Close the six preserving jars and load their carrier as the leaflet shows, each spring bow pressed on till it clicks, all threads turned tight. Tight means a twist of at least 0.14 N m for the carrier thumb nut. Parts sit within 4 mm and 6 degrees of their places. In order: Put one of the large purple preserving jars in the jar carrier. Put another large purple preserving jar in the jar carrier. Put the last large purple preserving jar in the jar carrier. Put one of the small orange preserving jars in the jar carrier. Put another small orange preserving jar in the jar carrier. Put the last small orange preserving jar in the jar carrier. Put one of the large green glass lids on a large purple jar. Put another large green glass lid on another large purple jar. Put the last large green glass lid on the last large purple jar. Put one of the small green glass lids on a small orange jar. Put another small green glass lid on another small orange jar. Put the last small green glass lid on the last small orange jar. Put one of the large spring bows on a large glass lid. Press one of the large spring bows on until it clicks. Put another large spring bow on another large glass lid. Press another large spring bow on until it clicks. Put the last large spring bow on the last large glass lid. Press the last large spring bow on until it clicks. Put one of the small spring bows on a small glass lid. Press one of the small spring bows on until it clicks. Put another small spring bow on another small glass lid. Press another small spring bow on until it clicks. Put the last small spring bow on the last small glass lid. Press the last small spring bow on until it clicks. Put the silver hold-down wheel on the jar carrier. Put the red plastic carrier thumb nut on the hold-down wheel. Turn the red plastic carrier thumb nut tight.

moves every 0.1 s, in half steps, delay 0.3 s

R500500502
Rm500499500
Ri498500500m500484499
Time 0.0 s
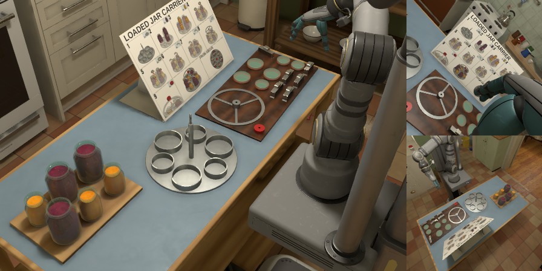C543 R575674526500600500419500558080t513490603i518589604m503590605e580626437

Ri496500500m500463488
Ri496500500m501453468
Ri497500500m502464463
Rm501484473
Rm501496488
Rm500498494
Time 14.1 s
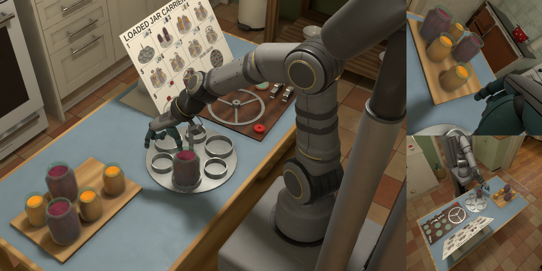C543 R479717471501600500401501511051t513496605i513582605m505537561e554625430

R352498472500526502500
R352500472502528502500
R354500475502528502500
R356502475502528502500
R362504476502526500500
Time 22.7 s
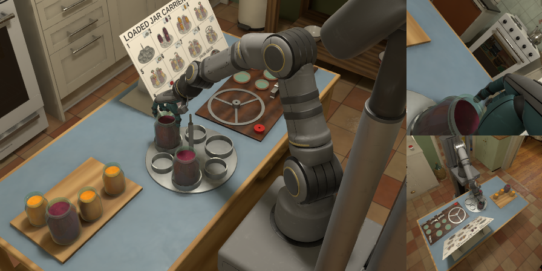C543 R478726509500600501413499550047t515500605i512581606m505537554e547634453

R417488389
R410496382
R409498378
R409498378
R409498376
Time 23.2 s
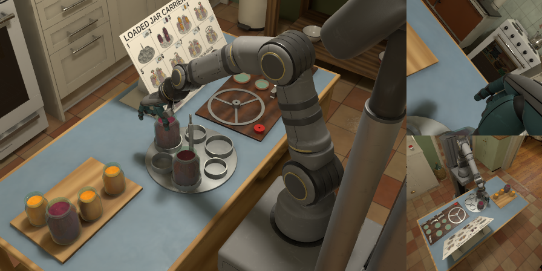C543 R469720495500600501413499550050t513496605i512582606m505536562e544630444

R409498376
R407500375
R407500375
R407500375
R409498376498500502500
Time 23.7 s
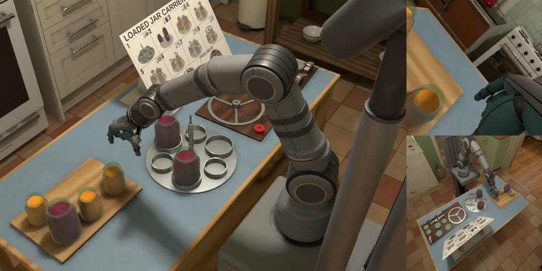C543 R451720471500600501413500550050t513496605i512582606m505536562e535631431

R409498376
R411500378
R414500382
R425500394
R438500414500498500500
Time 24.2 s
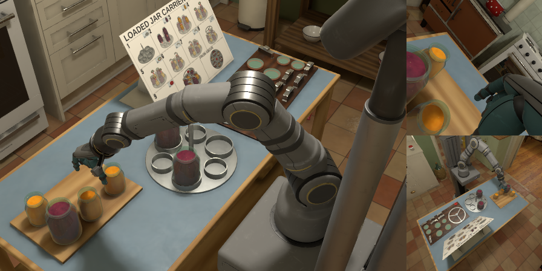C543 R433720447500600501414500550050t513496605i512582606m505536562e525636418

R458500441
R476500468
hold
hold
hold
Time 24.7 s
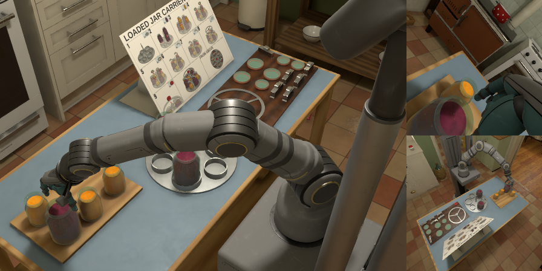C543 R420720429500600501413500550050t513496605i512582606m505536562e517644409

hold
R499512504
R499526504
R499536504498502500500
R499534504
R502524502
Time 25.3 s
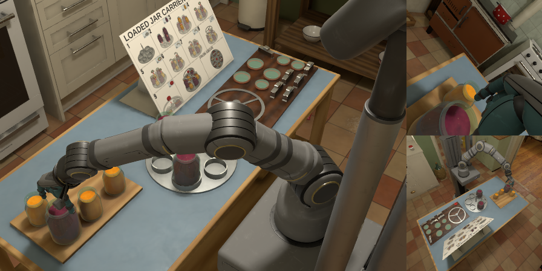C543 R419721428500600501413500550050t513496605i512582606m505536562e516645408

hold
hold
hold
hold
Rt500504500i500496500
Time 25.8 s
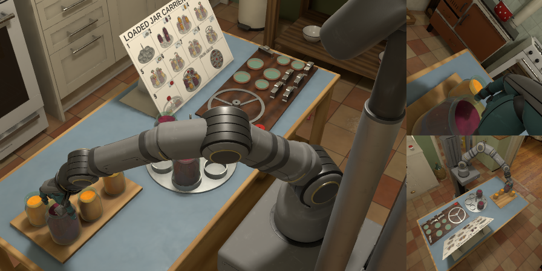C543 R419726428500600500414500550050t513496605i512582606m505536562e514647408

hold
Rt500504500i500496500
Rt500504500i500497500
Ri500496500
Rt500503500
Rt500503500i500497500
Rt500503500i500496500
Rt500503500i500501500
Rt499500500
Rt500506500i501492500
Rt500515499i501483499m500500498
Rt501522498i501477498m500500497
Ri501479498
R502490502t502523497i502477497m500500497
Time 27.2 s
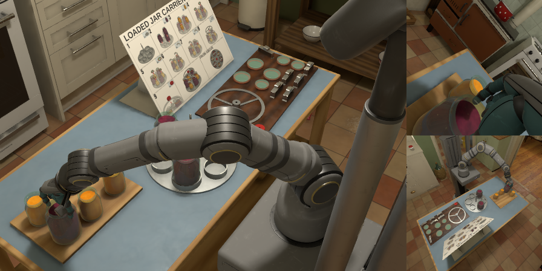C543 R419726428500600500414500550036t513506605i513574606m505536562e514647408

R502474502
R500446502500498502500m500500497
R497410504500496502500t501522497
R495376505500492502500
R491356507500486500500m500500498
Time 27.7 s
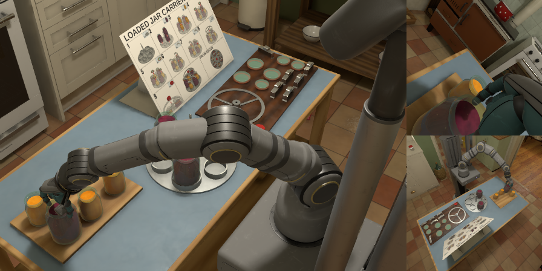C543 R419726428501600500414501550035t513507605i513572606m505536558e514647408

R488346512500480500500
R487344520500472500500
R500352538500464500500m500501498
R523370562500456500500
R550400586500452500500
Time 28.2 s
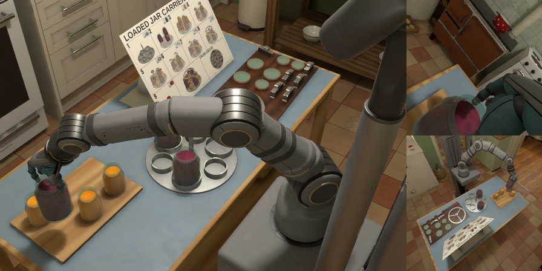C543 R417702429500600500410500543035t513507605i513572606m505536554e519641412

R570436605500450500500
R584466615500450500500
R592486621500452500500
R598494619500456500500
R602496618500464500500
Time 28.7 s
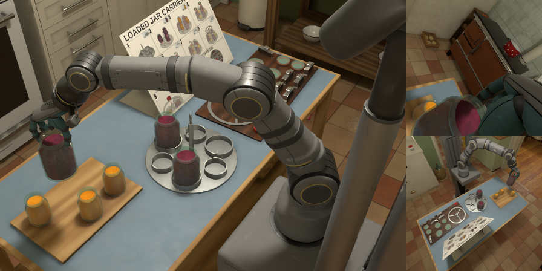C543 R422682440500600500402500519035t513507605i513572606m505537553e526635424

R609496611500472500500
R614496606500482500500
R621496599500492500500
R624496593500502500500
R629496588500510500500
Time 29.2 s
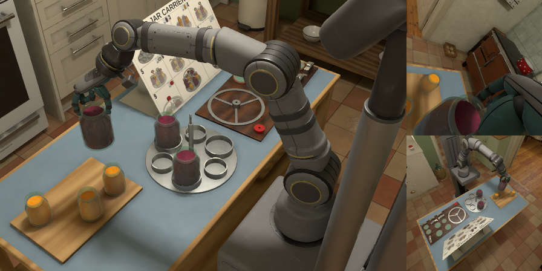C543 R441681464500600500400500491035t513507605i513572606m505537553e536630434

R632496582500518500500
R634496578500526498500
R637496575500532498500
R637498571500536498500
R639498569500538500500
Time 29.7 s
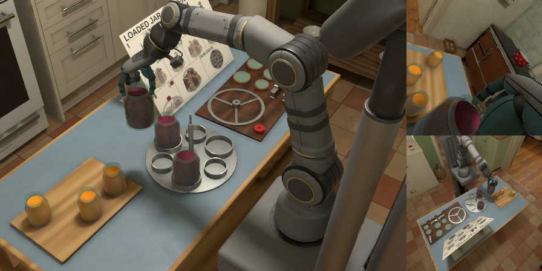C543 R467681483499600500400499493035t513507605i513572606m505537553e548627434

R640504565500540500500
R638512563500540500500
R629536557500540498500
R614566547500540498500
R590598533500538498500
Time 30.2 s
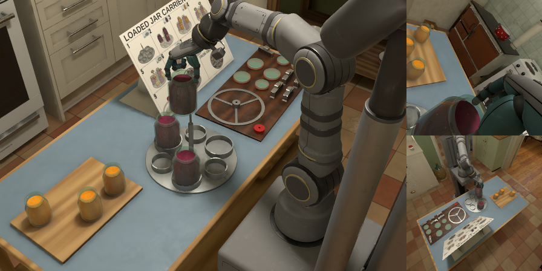C543 R494681497499600500402499518035t513507605i513572606m505537553e558624429

R564622515500534500500
R542636504500528500500
R525640498500522500500
R517626496500516498500
R508604497
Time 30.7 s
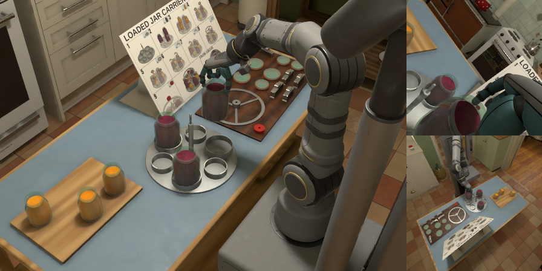C543 R513697505499600500409499542035t513507605i513572606m505537553e562624427

R504572499
R502540500
hold
hold
hold
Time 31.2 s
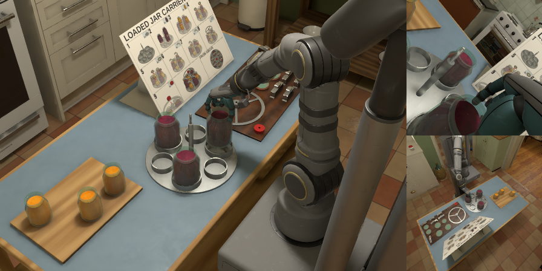C543 R516720504500600500413500550035t513507605i513572606m505537553e557625434

hold
hold
hold
R498496498
hold
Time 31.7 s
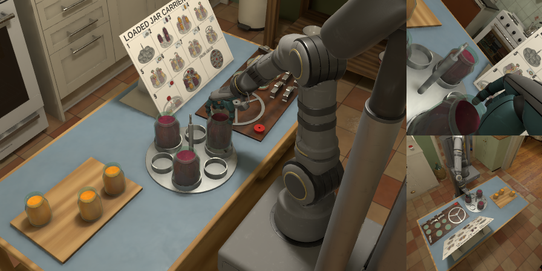C543 R516721504500600500413500550035t513507605i513572606m505537553e556625435

hold
R498496500
hold
hold
hold
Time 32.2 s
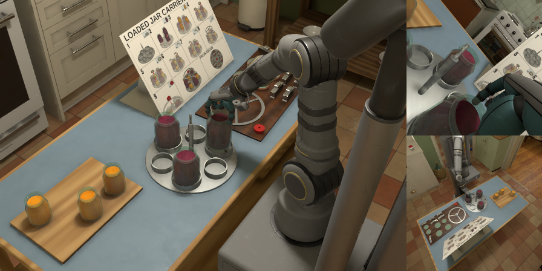C543 R516721504500600500413500550035t513507605i513572606m505537553e556625435

R500500500
R500504498502500498500
R500514498
R500524498
R500530500
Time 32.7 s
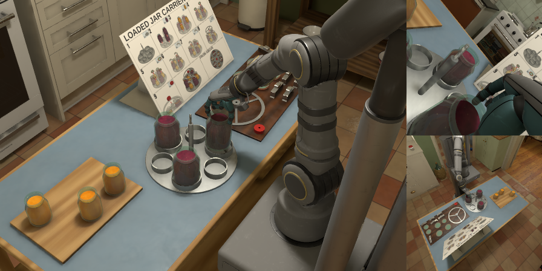C543 R516721504500600500413500550035t513507605i513572606m505537553e556625435

R502532500
hold
hold
R500502500
hold
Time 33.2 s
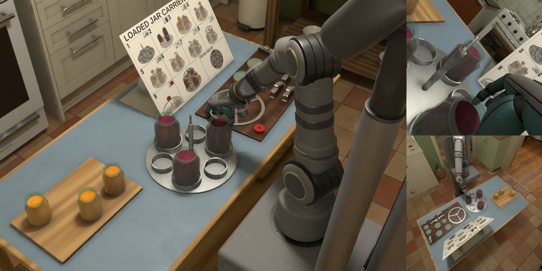C543 R516726504501600501413500550035t513507605i513572606m505537553e555626437

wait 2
R500500500t500511499i501488499
R500498500500498500500t500499500i500499500
Ri500501500
R500498502500500500500t500499500i500502500
Rt500499500i500502500
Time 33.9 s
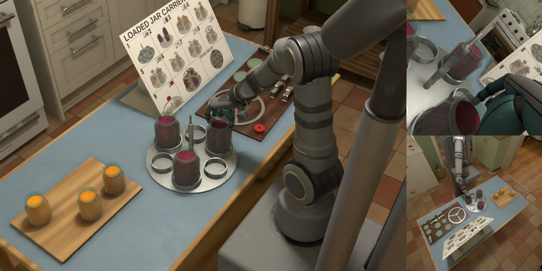C543 R516727504501600501413500550036t513507605i513573606m505537553e554626438

R500496502t500498500i500502500
R498476500t500493500i500506500m500499504
R492452497i500505500m500500505
R474428486500498500500m500500505
R451416475500494500500m500500505
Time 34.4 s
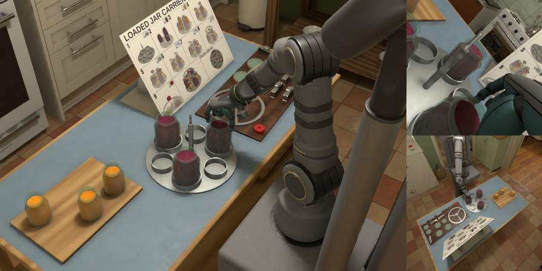C543 R516727504501600501413500549041t513503605i513576605m505537553e554626438

R423426460498490500500m500500505
R401446447498488500500
R386470439498486500500m500500502
R378484436500486500500
R376494433500486502500
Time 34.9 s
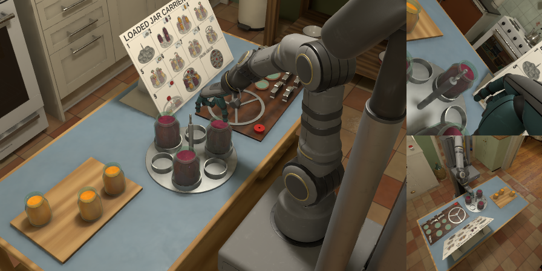C543 R508714499501600501411500547048t513497605i513581605m505537561e559624430

R376498433500486502500
R376498433498486502500
R376500433498484502500
R374500433498484502500
R374504433500484502500
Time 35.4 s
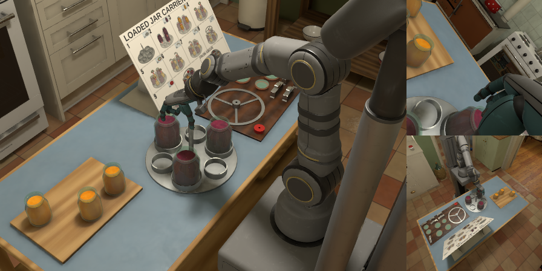C543 R485711487501600501408500538048t513497605i513581605m505537562e556624429

R378516434500486502500e430520508
R384532437500486502500
R395552442500488502500
R412566453500490502500
R433568464500492502500
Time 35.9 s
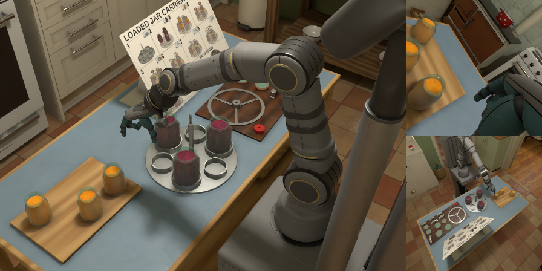C543 R461712474500600500404500528048t513497605i513581605m505537562e546627432

R453560475
R476540486
R489520494
hold
hold
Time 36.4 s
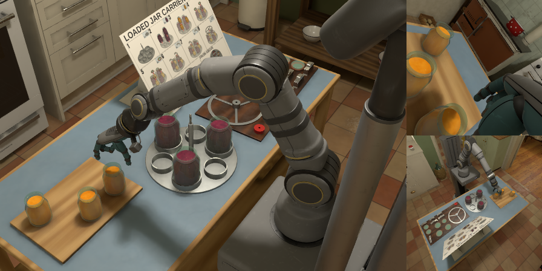C543 R446723465500600500403500523048t513497605i513581605m505537562e531633434

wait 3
R502500502
hold
hold
R502500502
hold
hold
R502514500t500502500i500498500
R502528500500498498500t500503500i500497500
R502538500t500510501i500490501m500500498
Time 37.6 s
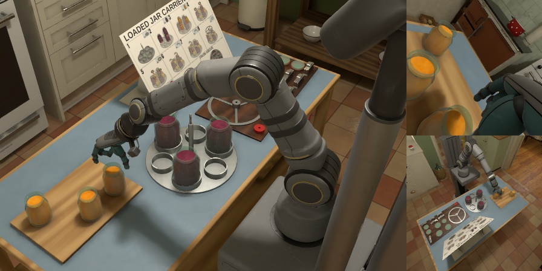C543 R445726465500600500403500522048t513497605i513581605m505537562e530634435

R500538502t500501500i500499500m500500501
R500526500t500508500i500492500m500500499
Rt500497499i500504499m500500501
hold
hold
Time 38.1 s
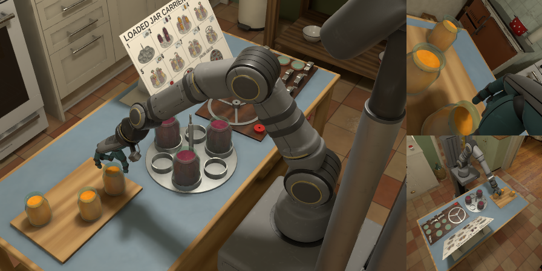C543 R445731465500600500402500522039t513503605i513574606m505537561e528636437

hold
hold
Rt500506500i500494500
hold
Rt500506500i500494500
Rt500504500i500494500
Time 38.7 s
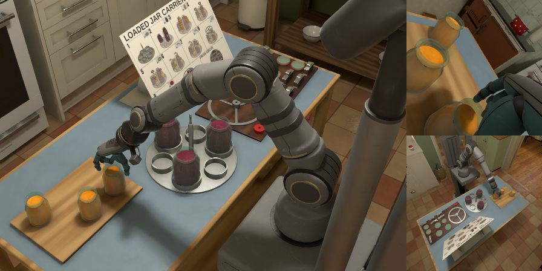C543 R445733465500600500402500522044t513501604i513578605m505537562e527636438

Rt500504500i500494500
Ri500494500
R502500502t500504500i500500501
Rt500504500i500501500
Ri500495500
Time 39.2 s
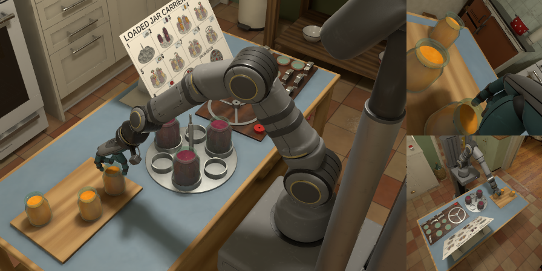C543 R445733465500600500402500522032t513508604i513569605m505537562e527636438

Rt500510499i501487498m500500498
Rt501517498i502480497m500500497
Rt501519497i502480496
R500490502t501520496i502480496m500500497
R500476502
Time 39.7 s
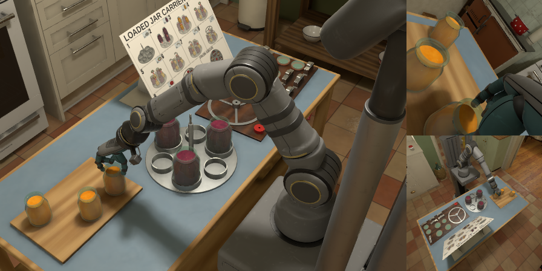C543 R445733465500600500402500522028t513511604i513567605m505537562e527636438

R509456507t501520496m500500497
R524436518
R549432536
R578444558m500500498
R598464573
